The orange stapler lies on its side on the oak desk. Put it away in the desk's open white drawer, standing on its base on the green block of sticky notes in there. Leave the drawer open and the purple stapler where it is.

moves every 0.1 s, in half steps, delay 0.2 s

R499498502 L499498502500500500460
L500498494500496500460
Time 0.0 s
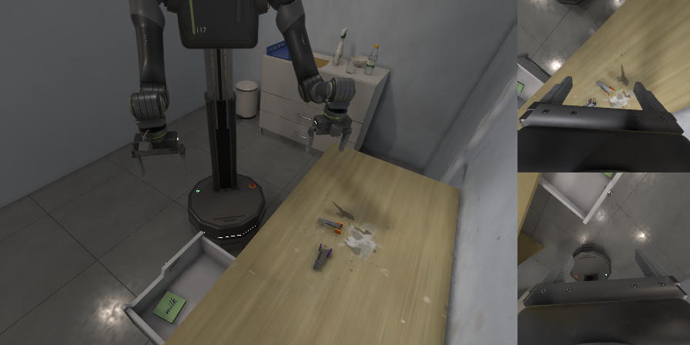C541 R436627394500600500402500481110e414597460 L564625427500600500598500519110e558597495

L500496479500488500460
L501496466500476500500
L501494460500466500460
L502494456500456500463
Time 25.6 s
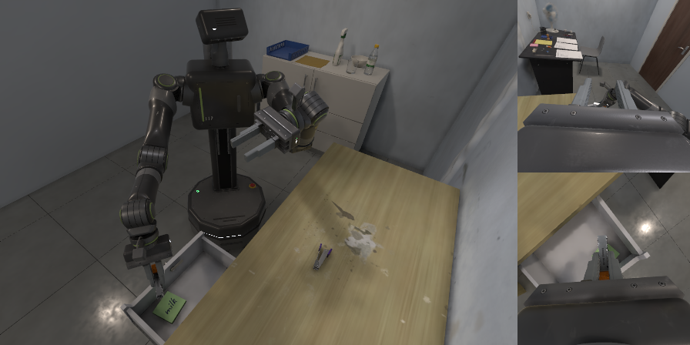C541 R439676332515592463407500463014e416638424 L494581361422519441438487578042e542622444

R502530506e505524496 L499532504e498530499
R501528504e505520496 L499528504e498528499
R499530504e505522496 L501530502e498530499
R499528504e503524497 L501530502e499528498
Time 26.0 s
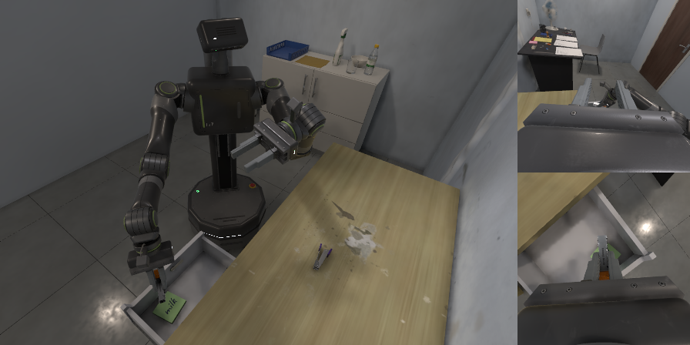C541 R439684332515592463407500463014e416645424 L494589361422520441438487578042e542630444

R499534504e505526496 L501534504e499534498
R499534504e505526496 L501534504e499534498
R499532504e505526496 L501534502e498532499
R501532504e505526496 L499534504e498532499
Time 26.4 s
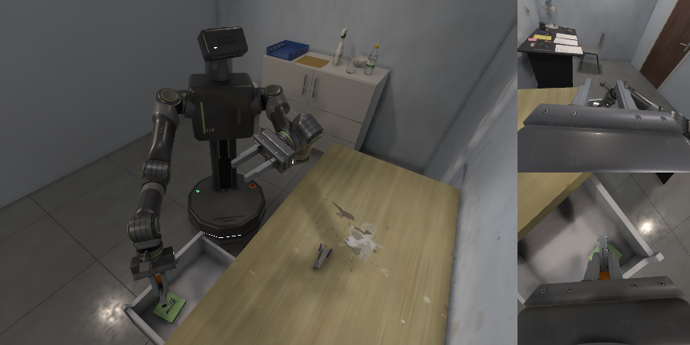C541 R439692332515592463407500463014e416653424 L494596361422519441438487578042e542637443

R502532506e505528496 L499534504e498534499
R502532506e503528497 L501534502e498534499
R499534504e503526497 L501534502e498534499
R499534504e503524497 L499534504e499534498
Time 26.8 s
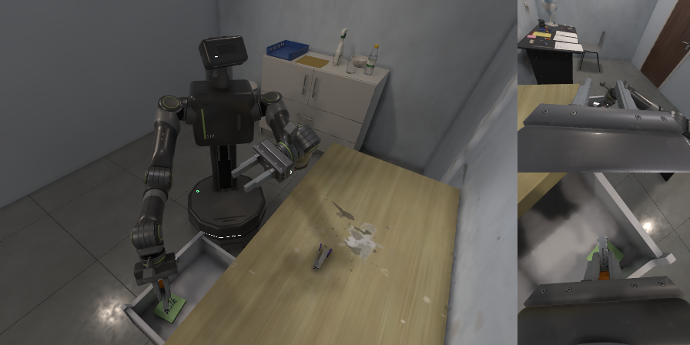C541 R439699332515592463407500463014e416661424 L494604361422520441438487578042e542645443

R499528504e503522497 L499530504e499530498
R499528504e503522497 L501528504e499528498
R499528504e505522496 L501530504e499528498
R499528504e505522496 L501528502e499528498
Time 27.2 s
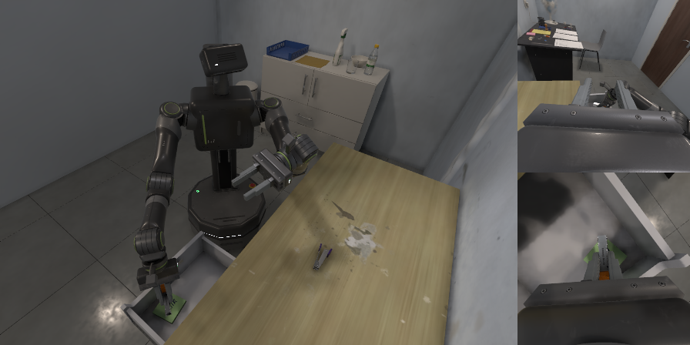C541 R439707332515592463407500463014e416668424 L493611361422519441438487578042e542653444

R501522504e505520495 L501522502e498524499
R501512504e505516495 L499514504e499516496
R499504504e502506493 L499506504
hold
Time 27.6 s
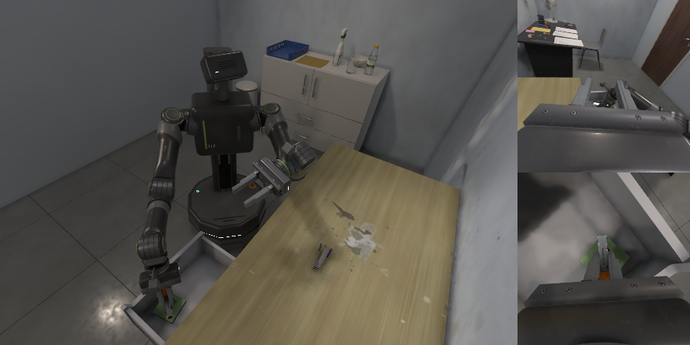C541 R439713332515592463407500463014e416675424 L494617361422519441438487578042e542659443

hold
hold
hold
L501500502
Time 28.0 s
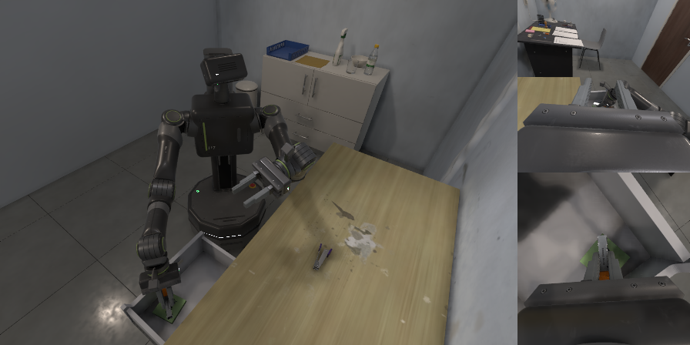C541 R439713332515592463407500463014e416677424 L493617361422519441438487578042e542660443

R501502504
R501506504
R501508502
R499508502
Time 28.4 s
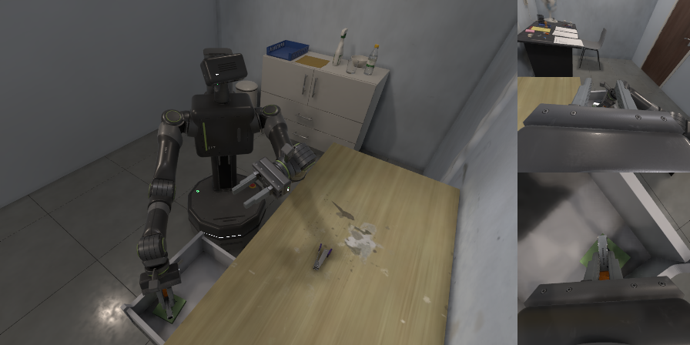C541 R439714332515592463407500463014e416677424 L494618361422519441438487578042e542660443

R499506504
R501506504
R501504504
R501504504
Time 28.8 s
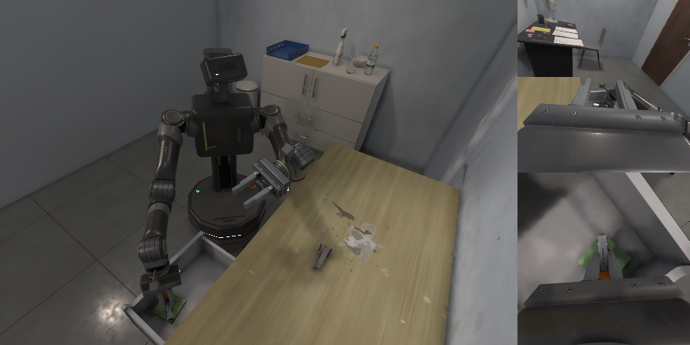C541 R439716332515592463407500463014e416677424 L494618361422519441438487578042e542660443

R499506504
R499498504
hold
hold
hold
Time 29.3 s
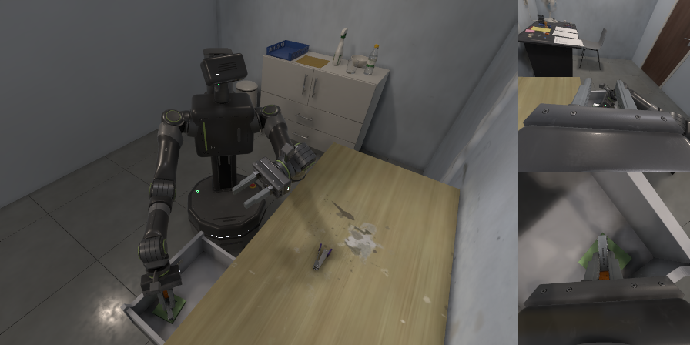C541 R439716332515592463407500463014e416677424 L494618361422519441438487578042e542660443

hold
hold
R499498502500500500522
hold
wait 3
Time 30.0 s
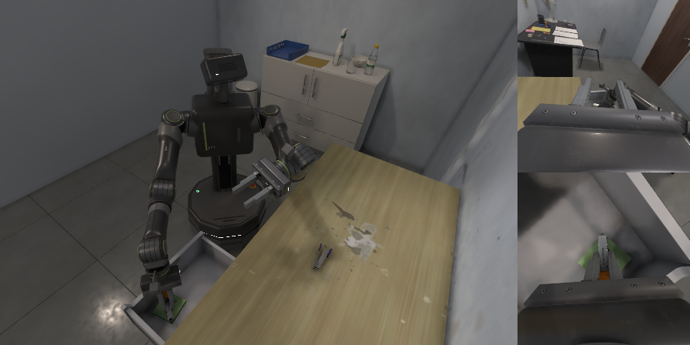C541 R439716332515592463407500463014e416677424 L494618361422519441438487578042e542660443

hold
hold
R501484504
R501468504
R499448504
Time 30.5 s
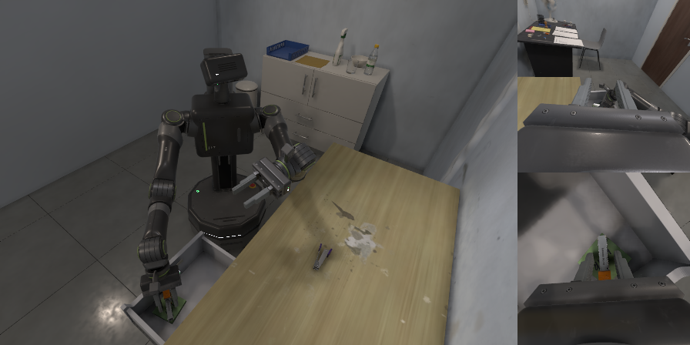C541 R439716332515592463407500463036e416677424 L494618361422519441438487578042e542660443

R499432504
R501416504
R501406504
R499410504
